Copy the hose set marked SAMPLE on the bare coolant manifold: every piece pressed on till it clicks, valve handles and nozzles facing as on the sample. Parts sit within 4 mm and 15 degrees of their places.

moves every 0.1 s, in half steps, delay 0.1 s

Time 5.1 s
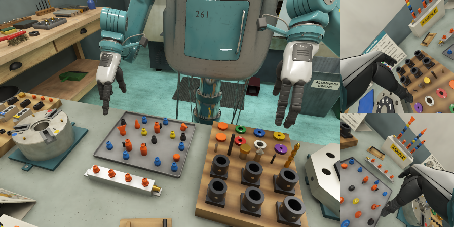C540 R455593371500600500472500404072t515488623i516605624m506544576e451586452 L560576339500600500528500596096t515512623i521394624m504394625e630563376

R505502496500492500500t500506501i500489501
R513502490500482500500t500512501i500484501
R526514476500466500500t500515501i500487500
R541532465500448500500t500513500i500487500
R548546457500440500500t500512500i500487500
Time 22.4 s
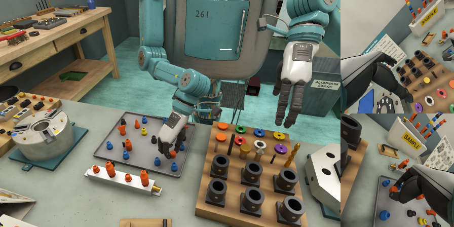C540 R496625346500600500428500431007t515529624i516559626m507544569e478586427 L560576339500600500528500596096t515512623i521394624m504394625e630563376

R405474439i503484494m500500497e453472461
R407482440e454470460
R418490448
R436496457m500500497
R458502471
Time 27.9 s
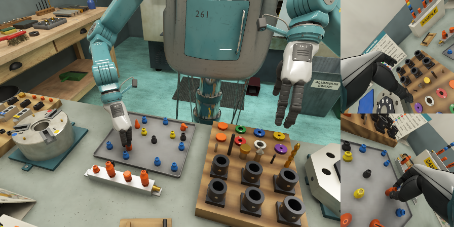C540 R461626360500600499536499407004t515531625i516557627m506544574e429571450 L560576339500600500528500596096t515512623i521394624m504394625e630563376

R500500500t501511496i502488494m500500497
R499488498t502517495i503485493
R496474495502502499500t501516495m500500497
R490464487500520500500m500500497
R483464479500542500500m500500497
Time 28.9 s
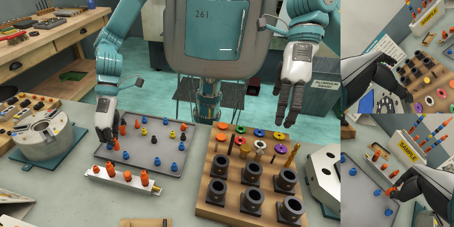C540 R453615349501600500474500403002t515533624i517556625m506544567e436575443 L560576339500600500528500596096t515512623i521394624m504394625e630563376

R461490450501580502500m500500497
R464492453499578503500
R471496456499576503500
R477500466501566502500t502514495m500501499
R484502476501554502500
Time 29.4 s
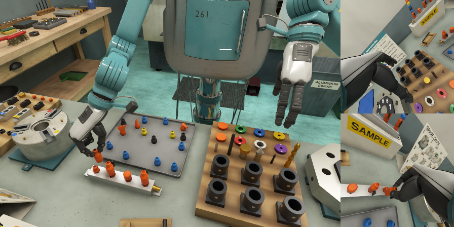C540 R443613337501600500417500444002t515533624i517556625m506544563e452577424 L560576339500600500528500596096t515512623i521394624m504394625e630563376

R490504487500536500500e520484464
R495504494498522501500
R496504497
R499502498501502502500
hold
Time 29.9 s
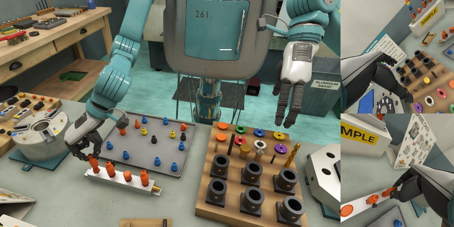C540 R441614334500600500406500466002t516533624i517556625m506545563e458574416 L560576339500600500528500596096t515512623i521394624m504394625e630563376

hold
R498506501500504500500
R496510502500508500500
R498516501500506500500
R500520500
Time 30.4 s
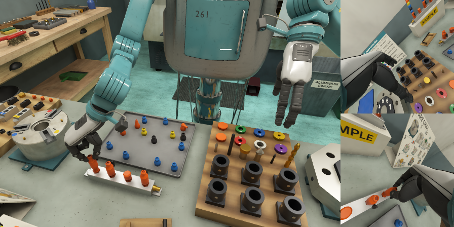C540 R441615334500600500405500470002t516533624i517556625m506545563e458574415 L560576339500600500528500596096t515512623i521394624m504394625e630563376

R501524502
R501524502
R501532506
R500540509
R500542509t501512497i501486495
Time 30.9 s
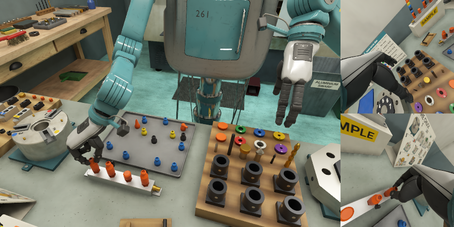C540 R441618334499600498405498470002t515533623i517556625m506545563e459574415 L561576340500600500528500596096t515512623i521394624m504394625e630563376

Rt500507499i500491497
Rt500505499i500494498m500500502
Rt501506499m500499504
R500536509t501505500i501496499m500500502
R499524507t500502500i500498500m500500499
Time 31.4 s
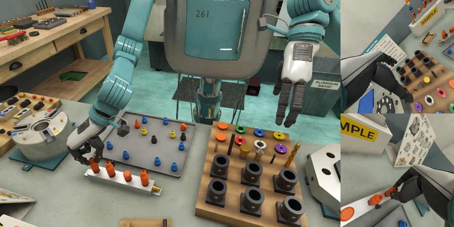C540 R441618334499600498405498470003t514532623i516555625m506544566e459574416 L561576340500600500528500596096t515512623i521394624m504394625e630563376

R500510504t500499500i500501500
R499504503
R499498503t500498500i500502500m500500499
R500486504502498499500t500498500i499503500
R500478513500494500500t500494500i499508500m500500501
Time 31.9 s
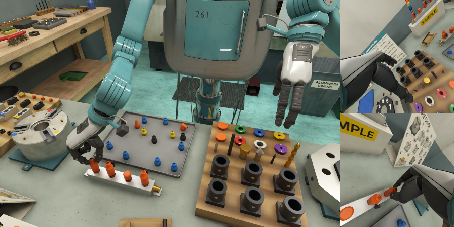C540 R441617334500600500405500470006t514530624i516557625m507545564e459574415 L560576339500600500528500596096t515512623i521394624m504394625e630564376

R501484535500480500500t501492500i499514499m500500502
R505496562500464500500t501495500i500512500m500499507e454530580
R507516585500450500500t501499500i500506500m500500505e440534612
R510530597500444500500i500501501m500500506e439526628
R512538587502448499500m500500505e447510616
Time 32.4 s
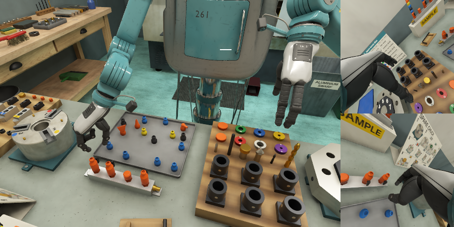C540 R442617349499600500418499443019t515524624i515570625m507544569e450580431 L560576339500600500528500596096t515512623i521394624m504394625e630563376

R509536566501456497500m500499504
R505532538501472497500t500500501m500500502
R501526517500486500500m500500501
R500516504500494500500
hold
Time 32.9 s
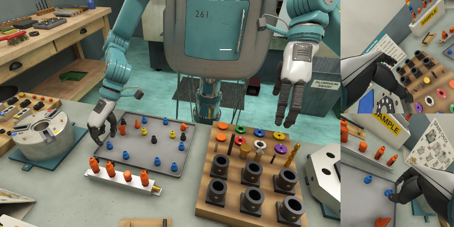C540 R444625361500600500437500422018t515524625i515570626m507544574e441581452 L560576339500600500528500596096t515512623i521394624m504394625e630563376

hold
hold
R500514500t500506500i500494500
R499528503
R501528502t500506500i500494500
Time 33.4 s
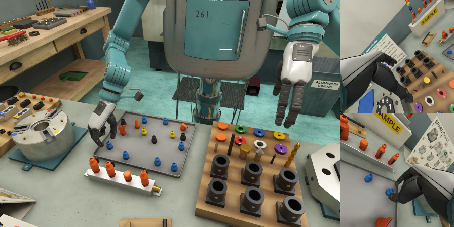C540 R444626361500600500438500422016t515525625i515569626m507543574e441581452 L560576339500600500528500596096t515512623i521394624m504394625e630563376

R500518500t500505500i500494500
R499510498t500505500i500494500
Rt500505500i501493500
Rt500506500i501493500
Rt500504499i501496499
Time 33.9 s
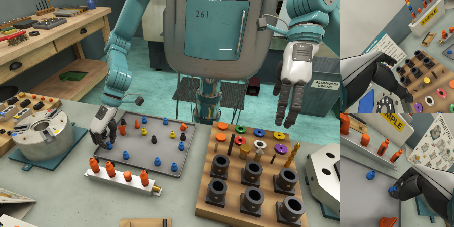C540 R444631361500600500438500422003t515533625i516560626m507544574e442582453 L560576339500600500528500596096t515512623i521394624m504394625e630563376

Rt501509496i502491496m500500498
R500500500t501515494i502485494m500500497
R500490500t501516494i502484494
R500476500m500500497
R498460492m500500497
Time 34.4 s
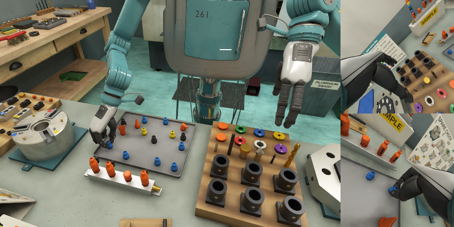C540 R444629362500600500437500422001t515535624i516558626m507544571e442581453 L560576339500600500528500596096t515512623i521394624m504394625e630563376

R499446479t502515495m500500497
R497438457m500500497
R496438436
R494446421m500500497
R494456417
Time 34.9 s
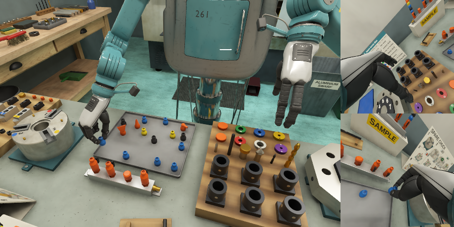C540 R443615351500600500437500422001t515535624i516558626m507544567e441579443 L560576339500600500527500596096t515512623i521394624m504394625e630563376

R495468425m500500497
R495480438
R497492457
R497500475m500501498
R499502489
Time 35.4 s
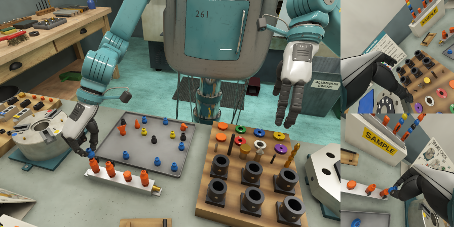C540 R442609335500600500438500422001t515535624i516558626m507544564e445574426 L560576339500600500528500596096t515512623i521394624m504394625e630563376

hold
hold
R501514502e495500504
R501528502
R500532504
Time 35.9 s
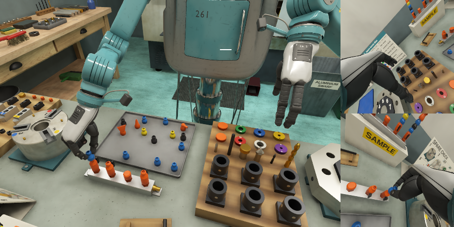C540 R442611334500600500437500422001t515535624i516558626m507545563e445574425 L560576339500600500528500596096t515512623i521394624m504394625e630563376

R502528504
R501532506
R502542508
R500542509t501511497i502489496
Rt501507498i501494498m500500502
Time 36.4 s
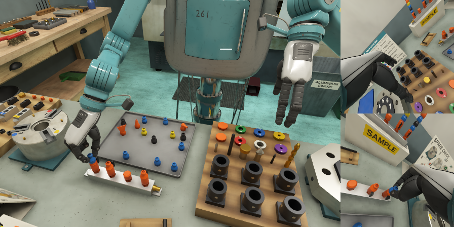C540 R442614334499600497438498422002t515534624i516558626m507545563e446575426 L561576340500600500528500596096t515512623i521394624m504394625e630563376

Rm500499503
Rm500499504
R501536506t501505499i501495499m500500502
R500524504t500502500i500498500m500501499
R501510502t500499500i500501500m500500498
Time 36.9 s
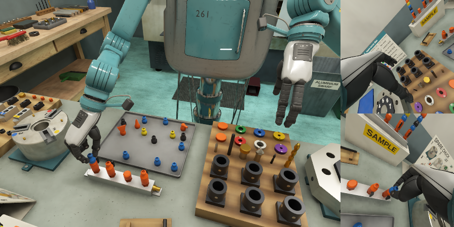C540 R442614334500600498438498422003t515534624i516559625m507544566e446575426 L561576340500600500528500596096t515512623i521394624m504394625e630563376

R500502500i500501500m500500498
R500496500t500498500i500502500
R500484500t500497500i500503500
R504474500t500494500i499507500m500500501
R524466504t500492500i499509499m500498504
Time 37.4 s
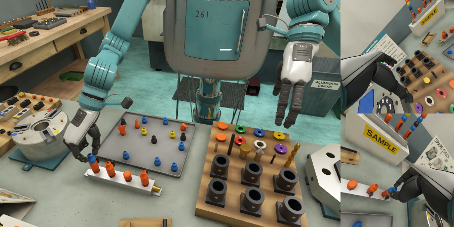C540 R442611334500600500437500422007t514531624i516562626m507545564e446574425 L560576339500600500528500596096t515512623i521394624m504394625e630563376

R547468511i500507500m499499507
R575488518t501496500
R594510522
R602526523m500500502e542524504
R602536523m500500502e545524505
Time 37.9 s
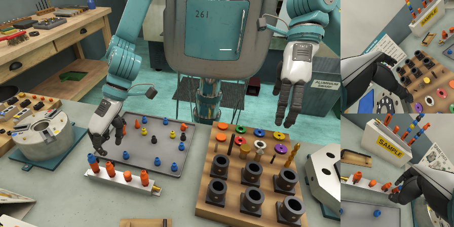C540 R459608338500600500438500422018t515524624i516570626m506543571e451577425 L560576339500600500528500596096t515512623i521394624m504394625e630563376

R600544524m500500502e550526507
R594550522m500500502
R577550517m500500502
R554546512
R532538507
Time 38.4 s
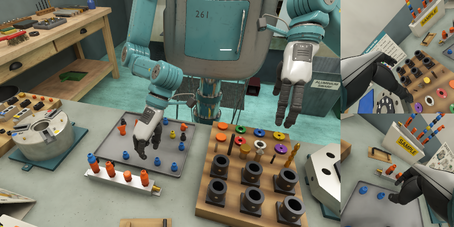C540 R483620343500600500437500422018t515524624i516570626m506543574e464583427 L560576339500600500528500596096t515512623i521394624m504394625e630563376

R513528505
R505514502
R500504500
hold
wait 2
R500514500t500501501i500497500
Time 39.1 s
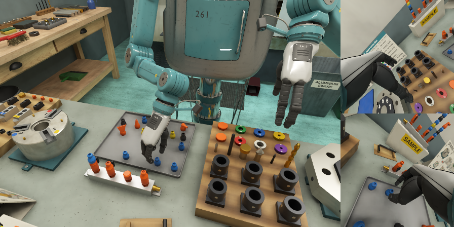C540 R486625344500600500438500422018t515524624i516570626m506543574e467585428 L560576339500600500528500596096t515512623i521394624m504394625e630563376

R499528503t500504501i500495500
R499528503t500504500i500495500
R500518500t500506500i500494500
R500510500t500506500i500494500
Ri500494500
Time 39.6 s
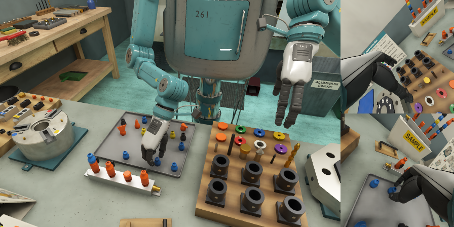C540 R486630344500600500437500422012t515527625i516566626m506543574e467585429 L560576339500600500528500596096t515512623i521394624m504394625e630563376

Rt500505500i500494500
Rt500505500i501494500
Rt500505500i501494500
R500500500t500504498i501495498
R500488500t500510496i501490495m500500498
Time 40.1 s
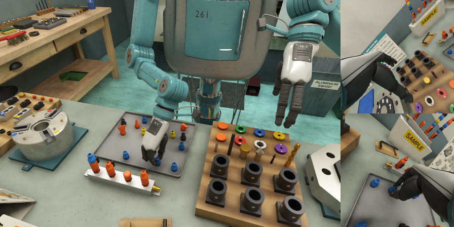C540 R486631344500600500438500422003t515533625i516559627m506543574e467585429 L560576339500600500528500596096t515512623i521394624m504394625e630563376

R499474498t501516494i502485493m500500497
R496452486
R492438473m500500497e491480467
R484428448t502515495m500500497
R476430427m500500497
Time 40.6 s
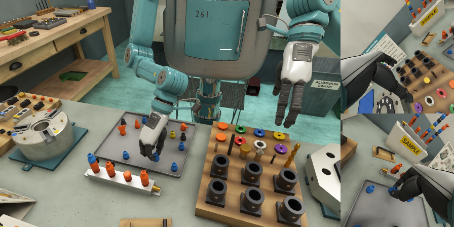C540 R485621342500600500438500422001t515534624i516557625m506543571e466583426 L560576339500600500528500596096t515512623i521394624m504394625e630563376

R477446424m500500497
R480464434
R485482454m500500497
R491494471
R496500486m500500497
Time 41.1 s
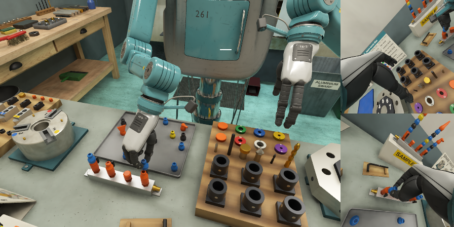C540 R480609325500600500437500422001t515535624i516557625m506544568e468574411 L560576339500600500528500596096t515512623i521394624m504394625e630563376

hold
hold
R500500500m500501498
R500502500
R500514500
R500526500
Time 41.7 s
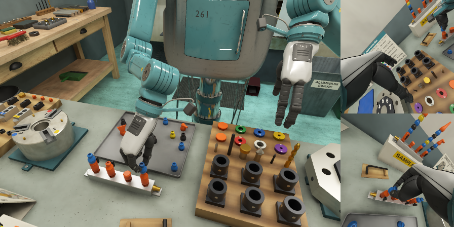C540 R479609323500600500438500422001t515535624i516557625m506544563e468573410 L560576339500600500528500596096t515512623i521394624m504394625e630563376

R501530502
R500528504
R498532505
R499542507
R497542508t502511496i502489496
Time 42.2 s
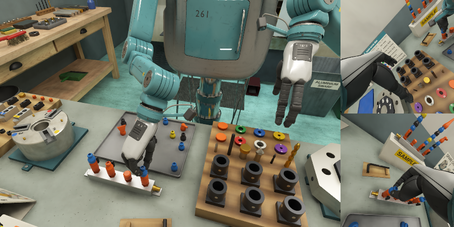C540 R479613323500600498438499422002t515534624i516557625m506545563e469574411 L560576340500600500528500596096t515512623i521394624m504394625e630563376

R496538506t502506499i501495499m500500501
Rt502505499m500500503
R496536506m500499504
R495532504t501504500i500495499m500500502
R495520503t500501500i500498499m500500499
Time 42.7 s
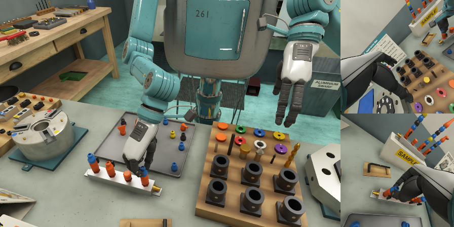C540 R479614323500600498438499422002t514534623i516558625m507544565e469574412 L561576340500600500528500596096t515512623i521394624m504394625e630563376

R496506500t500499500i500500499
R496498500t500498500i500501500m500500498
R496492497t500498500i500502500
R497482499t500497500i499504500
R502472504t500494500i499508500m500500501e491494495
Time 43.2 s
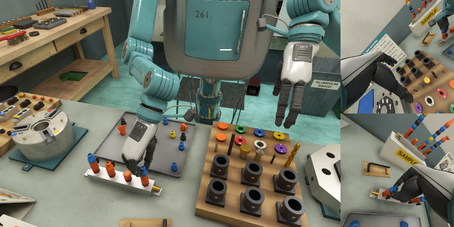C540 R479614323500600500438500422004t514533623i516558625m507544564e469574411 L560576339500600500528500596096t515512623i521394624m504394625e630563376

R514464520500498500500t501490500i499510500m500498504
R530466539500496500500t502493501m500499507
R546484564500494500500t501497501
R558504581500492500500
R563524587502492499500m500500502
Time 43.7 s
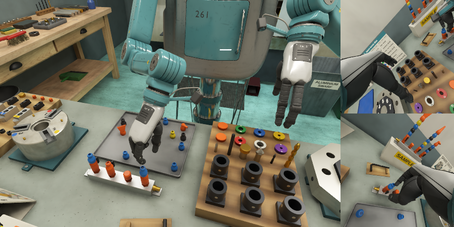C540 R485606331500600499440500420018t515523624i515569625m507543570e468577415 L560576339500600500528500596096t515512623i521394624m504394625e630563376

R563534585503492501500m500500502e508536554
R560544584501492502500m500500502e507532557
R557552577500492500500m500500502e510530557
R544554561502494499500e508522549
R531552543502494499500m499501502
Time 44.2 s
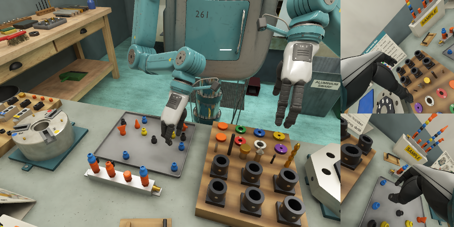C540 R500614351499600499445499416017t515524625i515570625m507543572e470586430 L560576339500600500528500596096t515512623i521394624m504394625e630563376

R517542523
R507532510
R501516502
hold
hold
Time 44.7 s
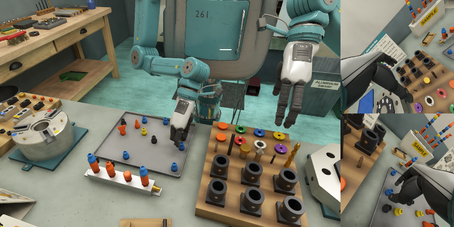C540 R506625360500600500448500414018t515524625i515570625m506544574e471589436 L560576339500600500528500596096t515512623i521394624m504394625e630563376

R498516501t500504500i500498500
R498528501t500506500i500496500
R500528500
R500518500t500505500i500496500
R500510500t500505500i500496500
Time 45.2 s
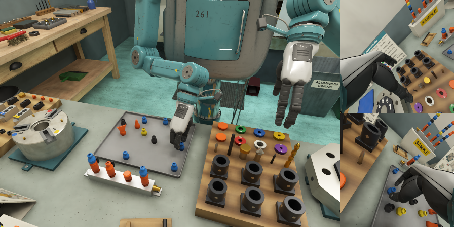C540 R505630360500600500448500415012t515529625i515567625m506544574e471589437 L560576339500600500528500596096t515512623i521394624m504394625e630563376

Ri500496500
Rt500505500i500496500
Rt500505500i500496500
Rt500505500i500496500
R500498500t500501500i500499500
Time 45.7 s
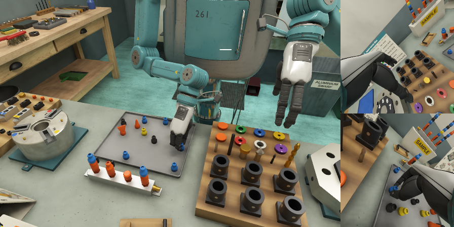C540 R505631360500600500448500415003t515535625i515562625m506544574e471589437 L560576339500600500528500596096t515512623i521394624m504394625e630563376

R499488498t501506498i501494498m500500499
R496476497t501512495i502488495m500500497
R484460490t502516494i503485495
R466450481i502486495m500500497
R445448468m500500497e463484473
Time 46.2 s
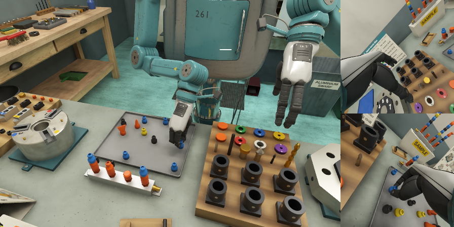C540 R504626359500600500448500415000t515537624i516560625m506544572e470589436 L560576339500600500528500596096t515512623i521394624m504394625e630563376

R424452456i502486495m500500497
R412460451m500500497
R411466447t501510497i502490497m500500497
R411472447t500506498i500494498m500500497
R408476446m500500497
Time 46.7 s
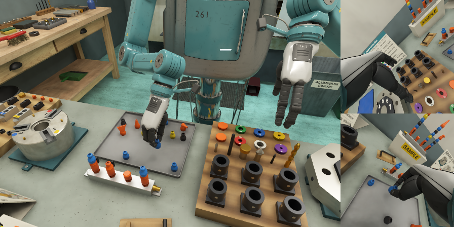C540 R484614347500600500448500414000t515537624i516560625m506544568e460583429 L560576339500600500528500596096t515512623i521394624m504394625e630564376

R406480447m500500497
R409482448m500500497
R420488454
R436492464t501508498i501493498
R456498477
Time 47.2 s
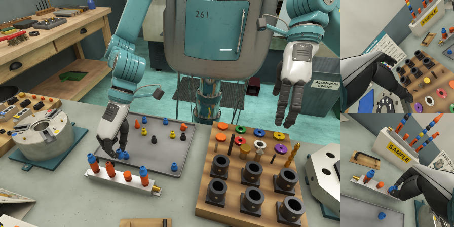C540 R462609335500600500448500415001t515536624i516561625m506544564e451576423 L560576339500600500528500596096t515512623i521394624m504394625e630563376

R473504486m500501499
R488504493t501507498
hold
hold
hold
